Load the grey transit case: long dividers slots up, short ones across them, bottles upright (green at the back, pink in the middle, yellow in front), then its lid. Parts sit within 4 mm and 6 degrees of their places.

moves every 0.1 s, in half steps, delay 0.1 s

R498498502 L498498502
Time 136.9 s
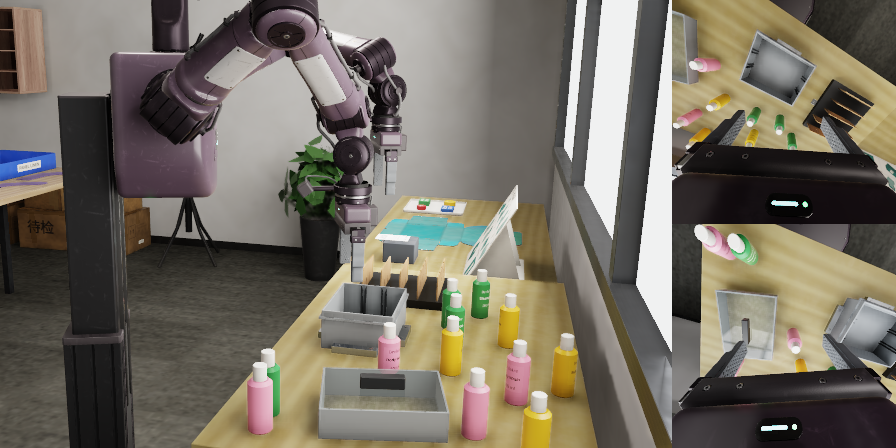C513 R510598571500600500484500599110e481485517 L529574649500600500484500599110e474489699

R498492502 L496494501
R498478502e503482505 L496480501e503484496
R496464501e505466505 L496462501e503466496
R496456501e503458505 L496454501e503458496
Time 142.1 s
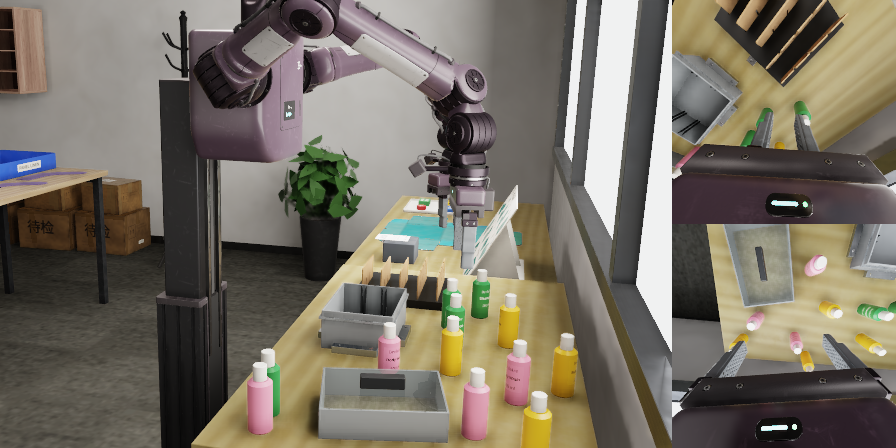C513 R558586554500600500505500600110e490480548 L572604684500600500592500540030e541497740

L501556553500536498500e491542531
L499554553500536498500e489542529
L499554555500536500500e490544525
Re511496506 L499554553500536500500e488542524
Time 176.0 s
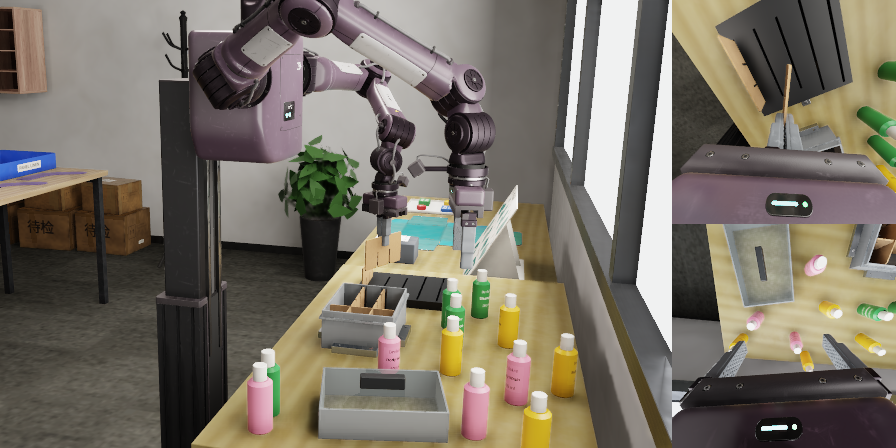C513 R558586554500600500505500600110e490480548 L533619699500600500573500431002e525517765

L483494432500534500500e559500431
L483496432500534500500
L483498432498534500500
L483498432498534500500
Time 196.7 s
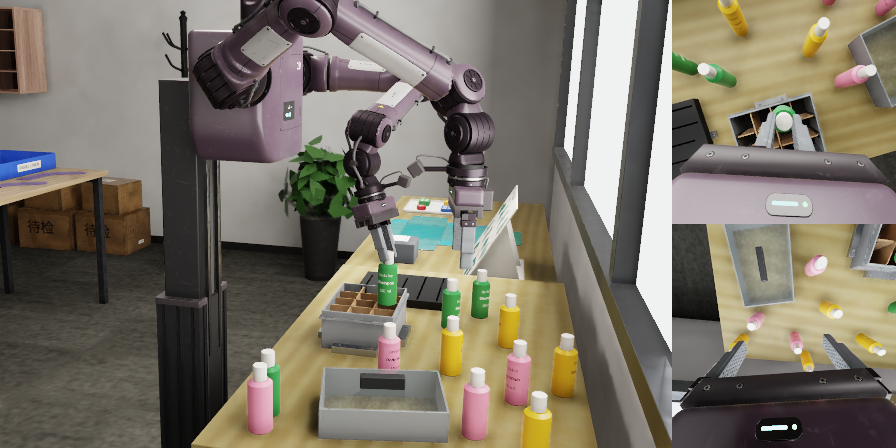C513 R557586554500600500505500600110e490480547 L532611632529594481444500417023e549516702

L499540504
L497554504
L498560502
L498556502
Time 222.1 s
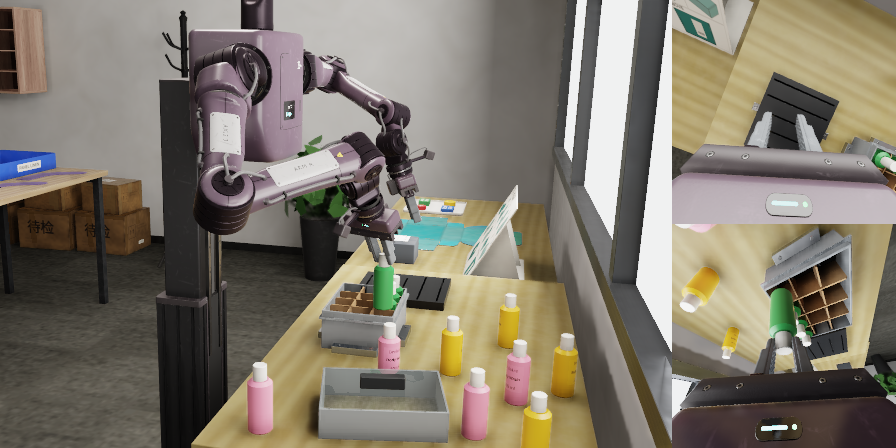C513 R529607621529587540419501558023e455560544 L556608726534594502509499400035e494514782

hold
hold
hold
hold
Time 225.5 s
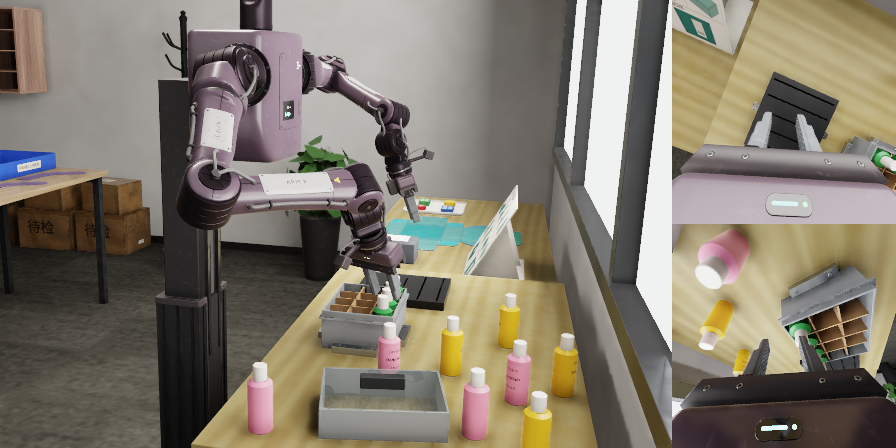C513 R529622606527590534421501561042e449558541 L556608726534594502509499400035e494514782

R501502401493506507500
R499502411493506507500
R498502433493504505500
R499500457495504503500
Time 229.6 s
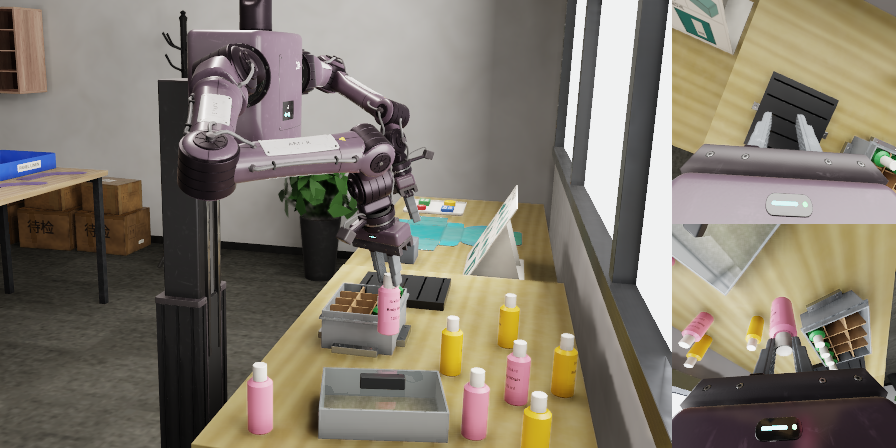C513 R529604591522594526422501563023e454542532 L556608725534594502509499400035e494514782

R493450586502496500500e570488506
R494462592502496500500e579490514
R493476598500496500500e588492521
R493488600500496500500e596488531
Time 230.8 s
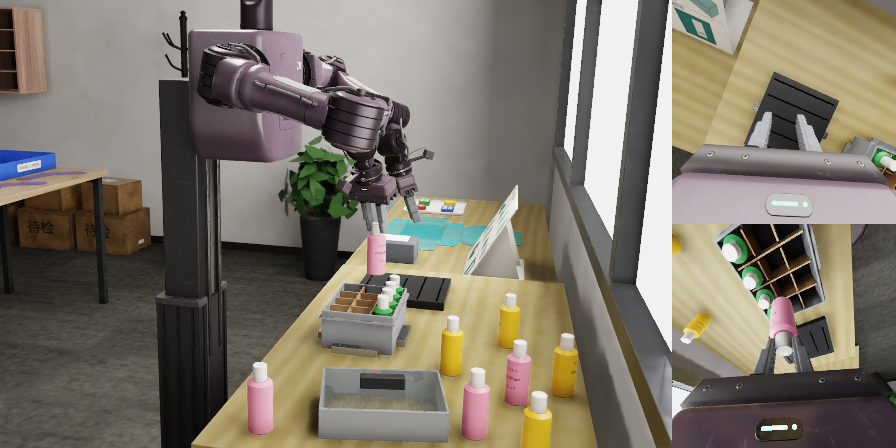C513 R526598653520594528417501556023e507528558 L556608726534594502509499400035e494514782

R494544535
R496534511502498500500
R496516499
hold
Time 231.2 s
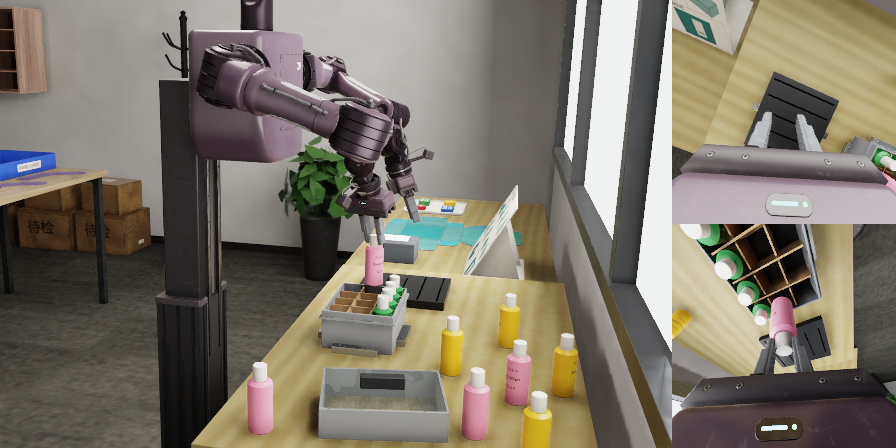C513 R526608660518594529416500554023e511534566 L556608725534594502509499400035e494515782

hold
hold
R500506502498500502500
R500514502495500503500
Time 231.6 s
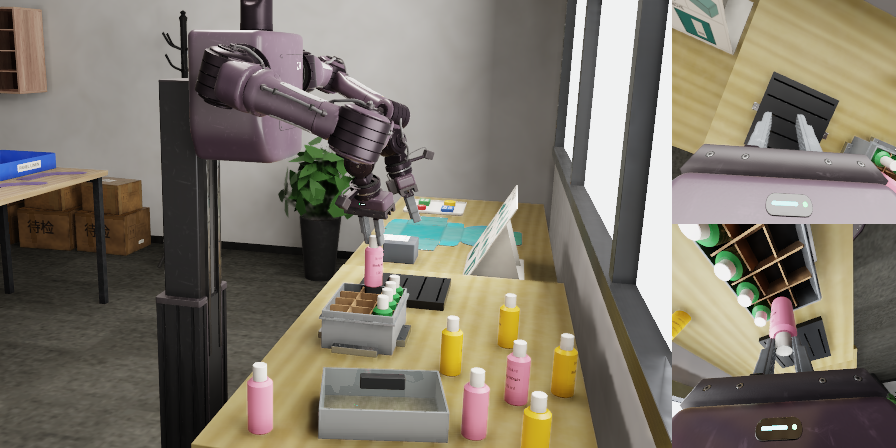C513 R526608660518594528416500554023e511534567 L556608726534594502509499400035e494515782

R498520500
R498526500
R498540498
R496554497
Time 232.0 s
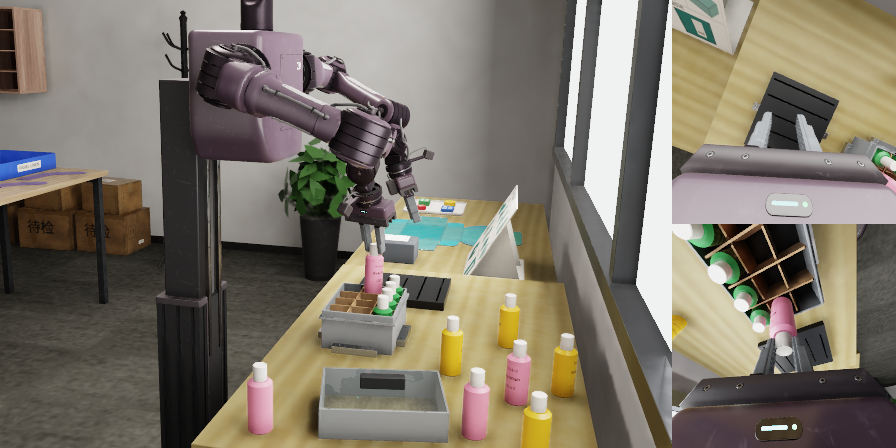C513 R526614661517595527416500554023e511536568 L556608726534594502509499400035e494515782

R496560497
R498558498e491522503
R498546500e495514505
R496532499500500500512
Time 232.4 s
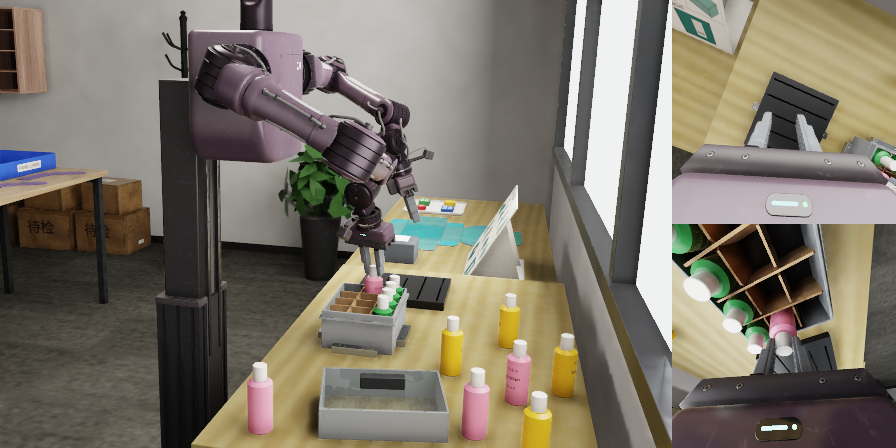C513 R526627661517595527416500554023e508542569 L556608726534594502509499400035e494515782

R496518499
R496510497
R496504497
hold
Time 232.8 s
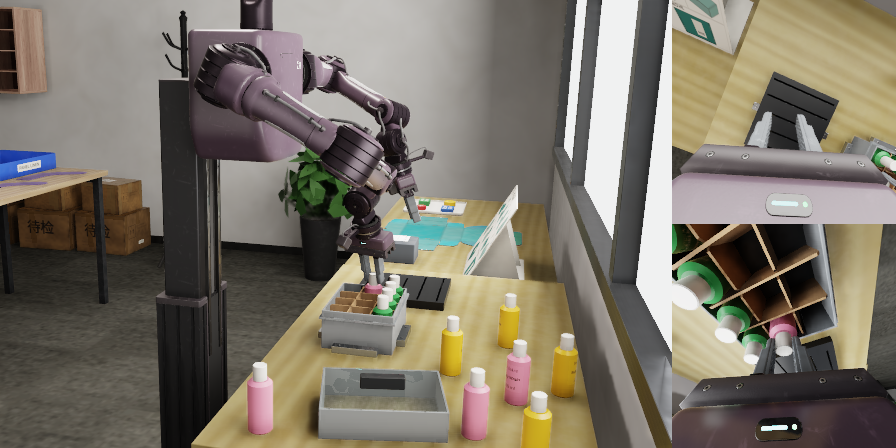C513 R526631661517595527416500554030e508544569 L556608726534594502509499400035e494514782

R498500500
hold
hold
hold
hold
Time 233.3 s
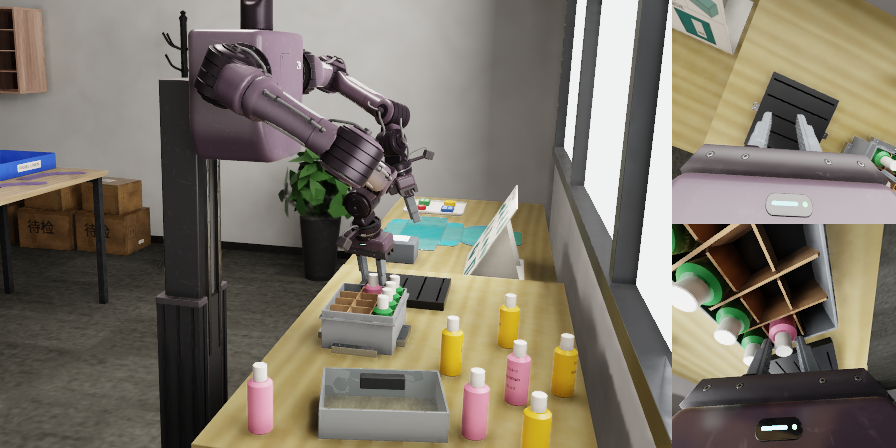C513 R526631661517595527416500554035e508545569 L556608726534594502509499400035e494514782

hold
R497498495
hold
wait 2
R498480500
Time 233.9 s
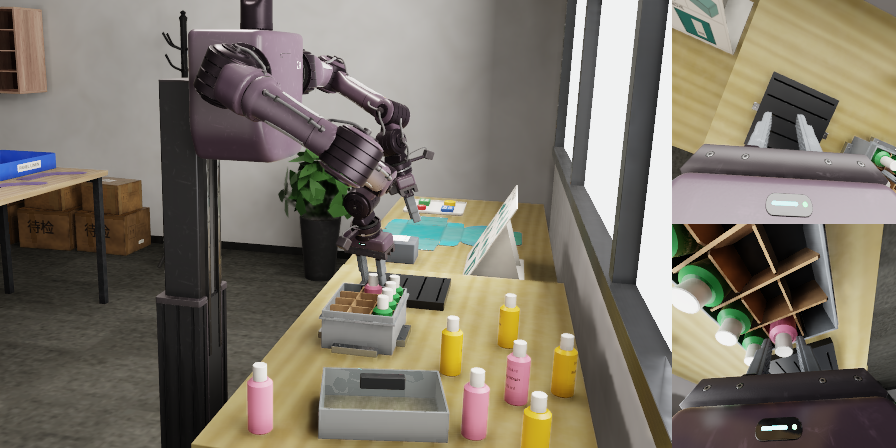C513 R526631660517595527416500554035e507544569 L556608726534594502509499400035e494514782

R499458496500500500507
R507442483
R520436465502502498500
R537452439502504498500
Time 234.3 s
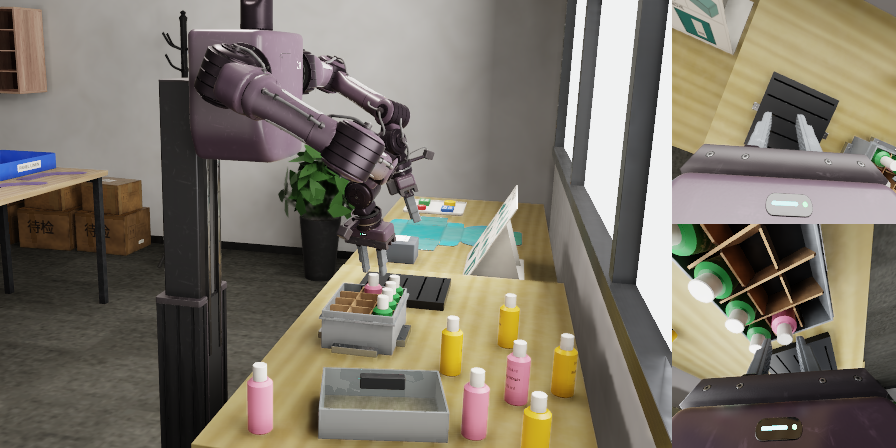C513 R527623659517595527416500554038e508541567 L556608726534594502509499400035e494514782

R549474417500506500500e477462443
R555488408500504500500
R557496406500504500500
R557500406500506500500
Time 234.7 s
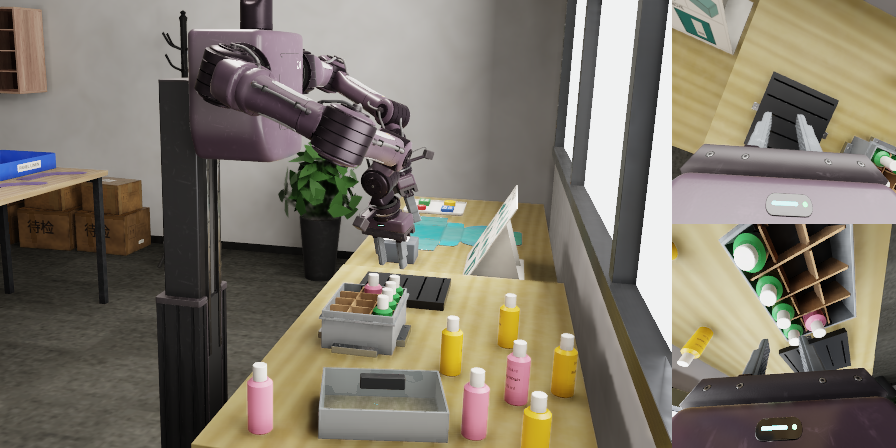C513 R537616642518595527418500557042e503533554 L556608725534594502509499400035e494514782

R557498408500504498500
R557498408500504498500
R557500406500506498500
R557500406e485480481
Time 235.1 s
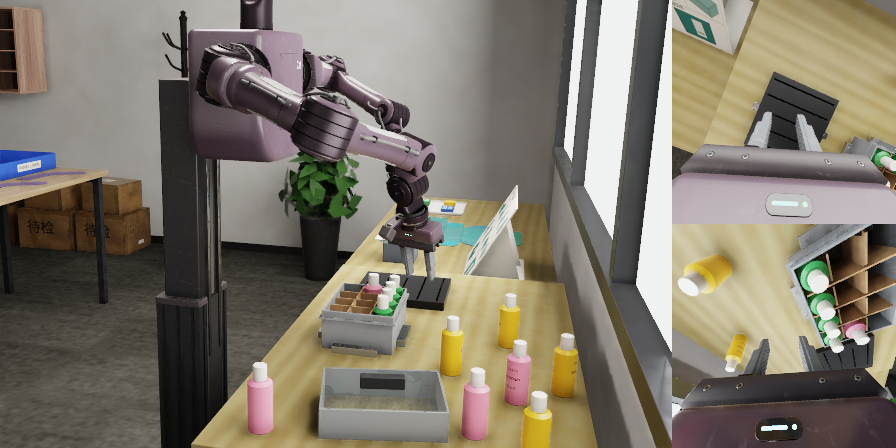C513 R550616622519594527420500560042e495530545 L556608726534594502509499400035e494514782

R555498406500504500500
R557498406500506500500
R555500408500506498500
R555500408500504498500
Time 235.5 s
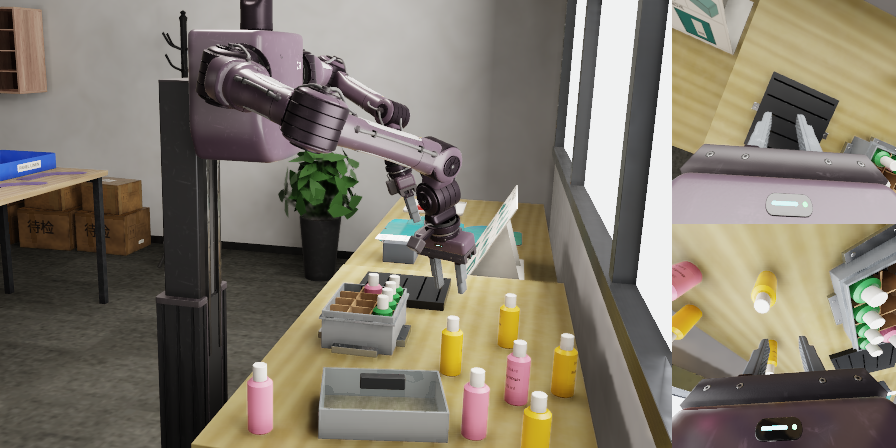C513 R564616601520594526422499563042e492526542 L556608726534594502509499400035e493514782

R557500406500504498500
R557502406500506498500
R555506408
R552512414498504500500
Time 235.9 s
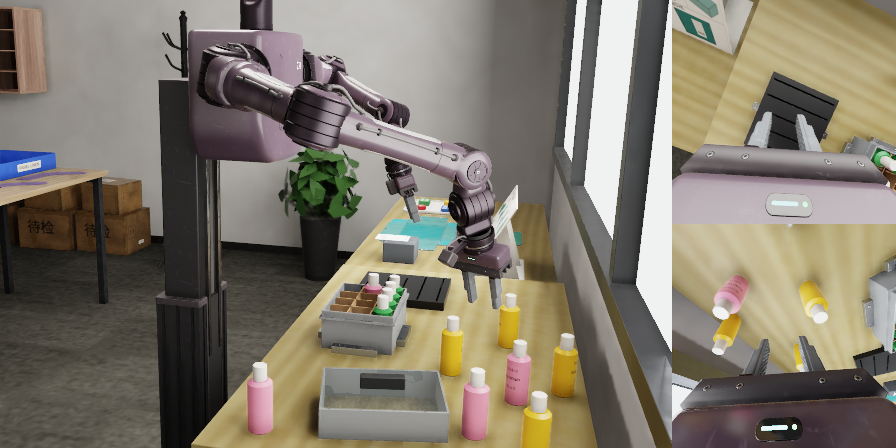C513 R577617580523594526424500565042e493526543 L556608725534594502509499400035e493514782

R549516419498504500500
R534520443500504498500
R518520467
R505514485498502500500
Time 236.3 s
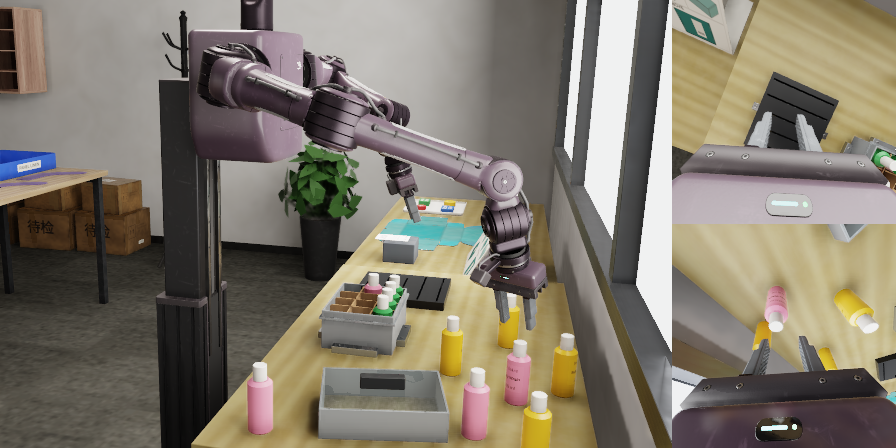C513 R588621563523594526426500567042e501527550 L556608725534594502509499400035e493514782

hold
hold
hold
hold
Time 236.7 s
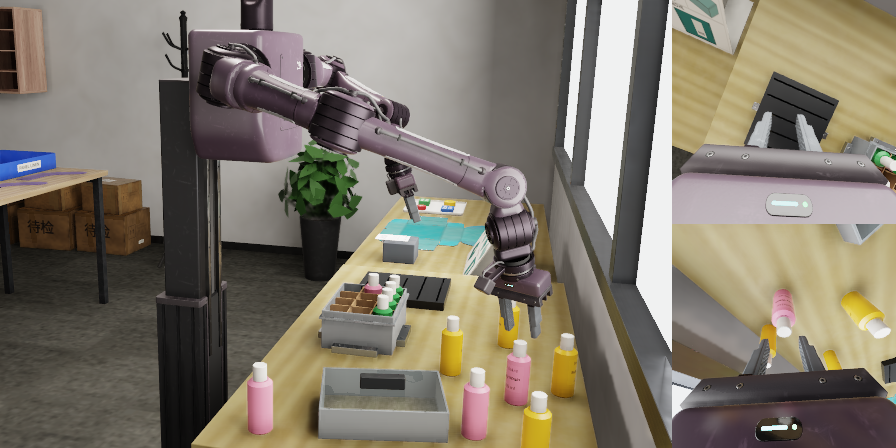C513 R589622562523594525426500568042e502528552 L556608725534594502509499400035e493515782

hold
hold
R496500501
hold
R496498501
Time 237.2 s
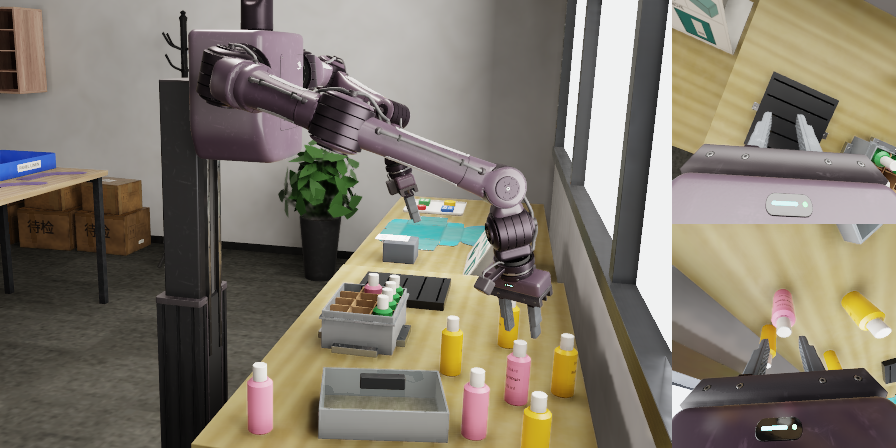C513 R589623562523594525426500568042e502528552 L556608725534594502509499400035e493514782

hold
hold
R496510499
R496524499502502500500
R496530501
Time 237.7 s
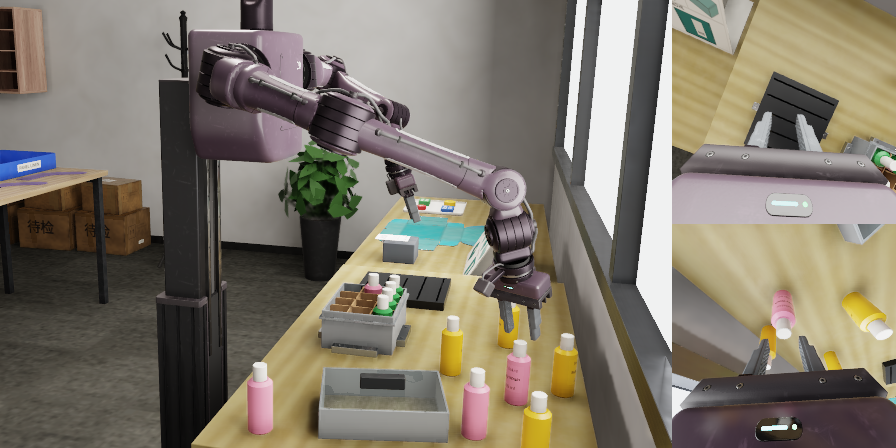C513 R588624562523594525427500568042e503529552 L556608725534594502509499400035e493514782

R496530501500500500478
R496526501
R494518499
R494508499
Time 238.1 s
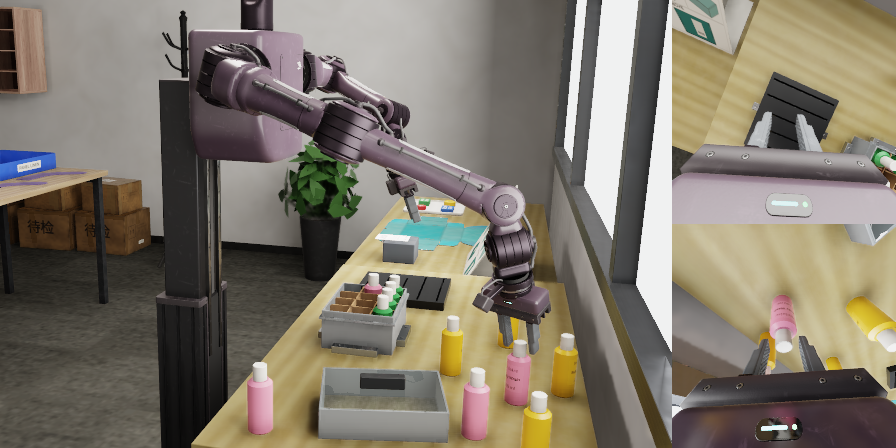C513 R588631562523594525427500568035e504533556 L556608726534594502509499400035e493514782

hold
hold
R496498499500500498495
hold
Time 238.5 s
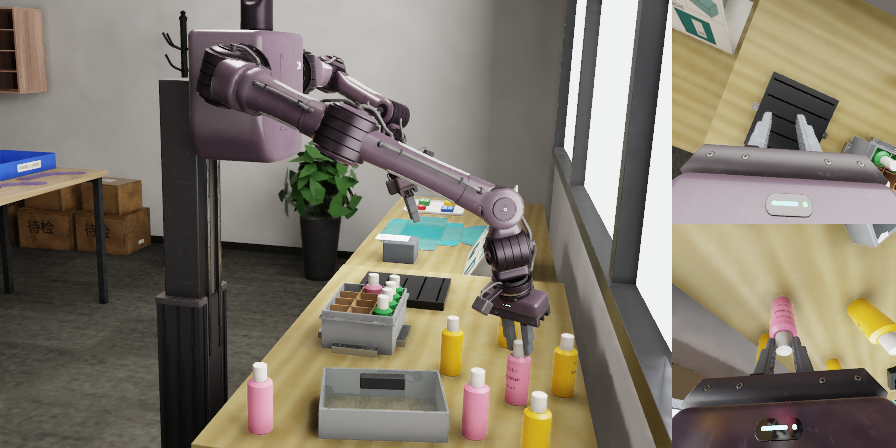C513 R588632562523594525427500568023e504533556 L556608725534594502509499400035e493515782

R496498501500500500500
hold
hold
R496478499
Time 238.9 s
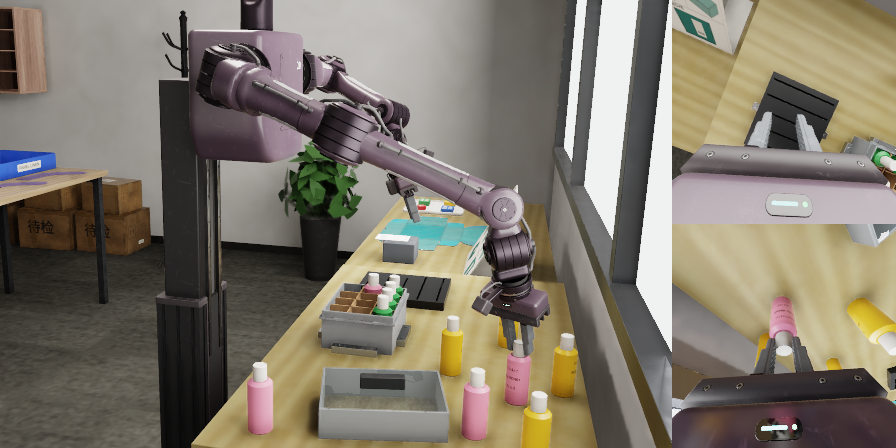C513 R588632562524594525427500568023e504533556 L556608725534594502509499400035e493514782

R494454501e495470481
R491428507500498500500
R483408515
R473402528
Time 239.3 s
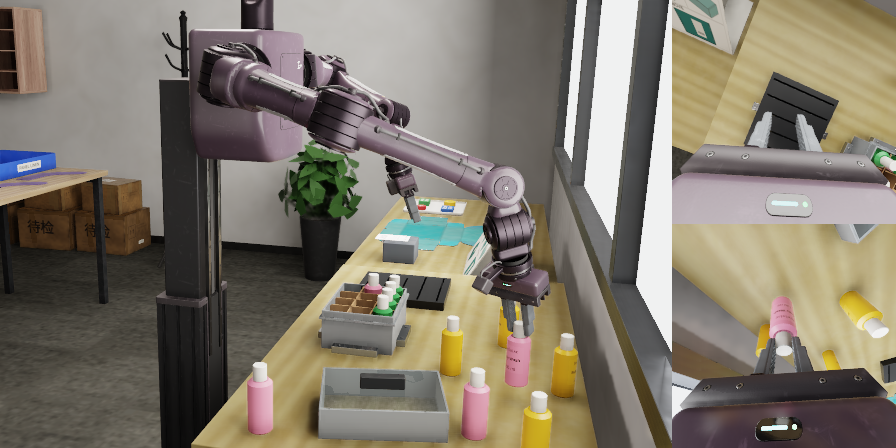C513 R588620563523594525426500568023e502527551 L556608725534594502509499400035e493514782

R464408540502498500500
R454422557
R446436568500498500500
R440456577500496500500e473484479
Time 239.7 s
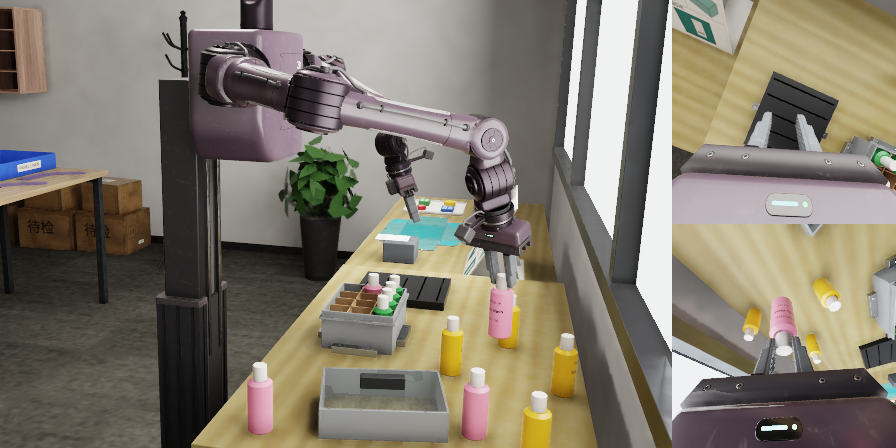C513 R578600575523594525426501567023e491518539 L556608725534594502509499400035e493514782

R437470582e482490487
R432484586e485500491 Le506500499
R432494586502498500500e491506494
R430498585502496500500e500506500
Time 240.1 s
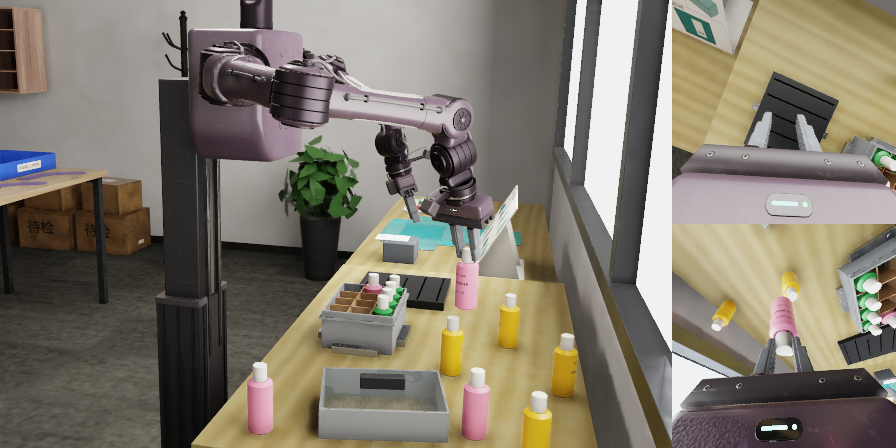C513 R563596594523594526425500566023e486517536 L556608726534594502509499400035e493515782

R432496586
R432500586500498500500
R432500586
R433498584500498500500
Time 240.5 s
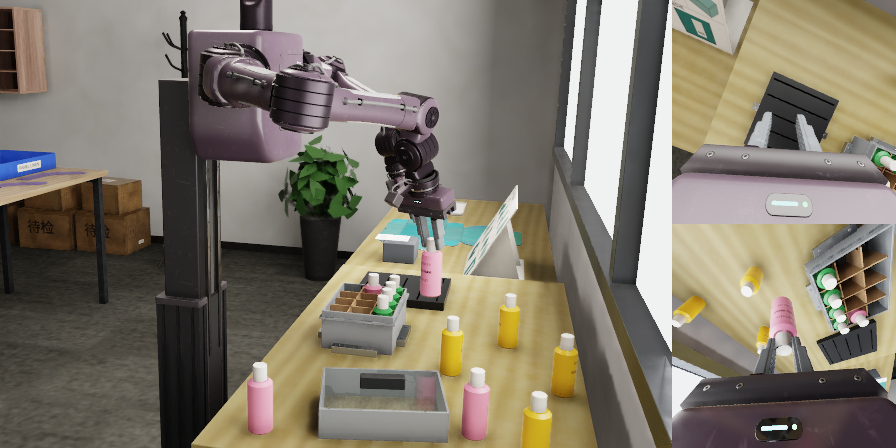C513 R551596611523594526424501565023e487518537 L556608725534594502509499400035e493515782

R431498583500496500500
R431498583
R433500584502498502500e548504541
R433500584502498502500
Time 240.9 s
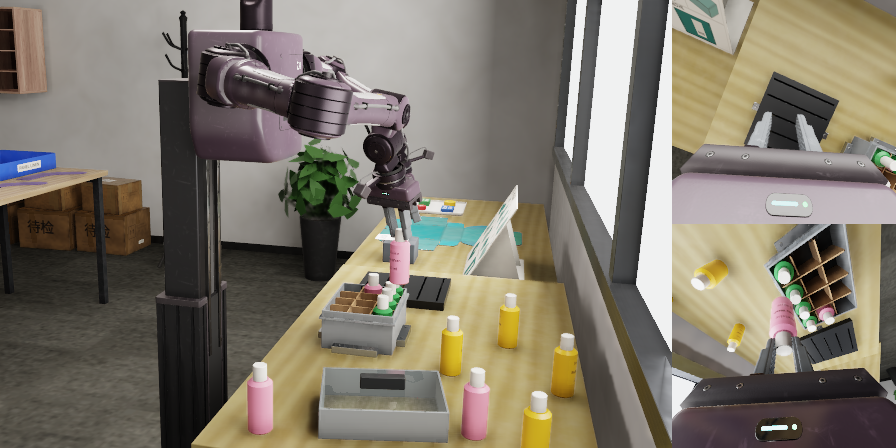C513 R536595630522594526423501563023e494521542 L556608726534594502509499400035e493515782

R438506578500498500500
R449530560500498500500
R462550542
R478550521502498500500
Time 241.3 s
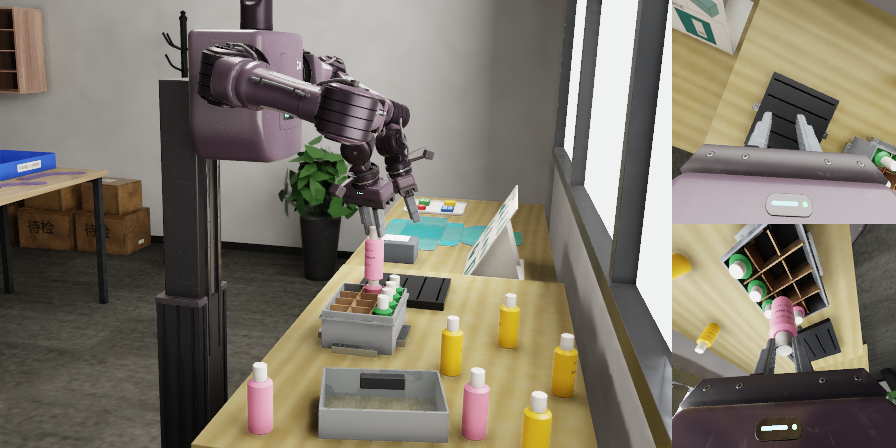C513 R524600646521594527422500562023e505525553 L556608726534594502509499400035e494515782

R491538505
R496520497
hold
hold
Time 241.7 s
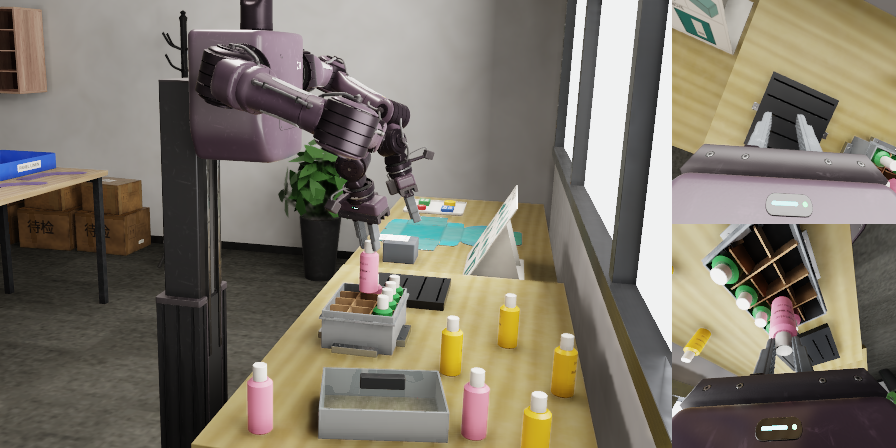C513 R522608648521594528421499562023e505531556 L556608725534594502509499400035e494515782

R498498500
R498500500
R498506498498500500500
R498514498
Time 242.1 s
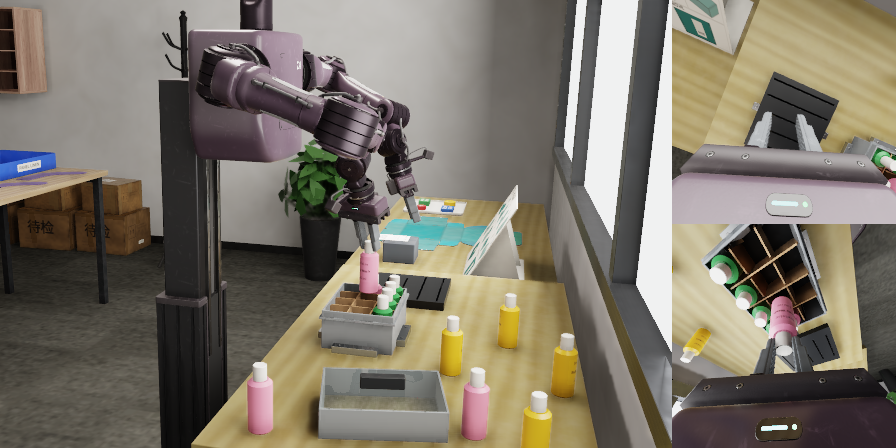C513 R523608648521594527421500561023e505531556 L556608726534594502509499400035e494515782

R498522498498500500500
R498530498
R498544500e495518503
R498556498e492522501
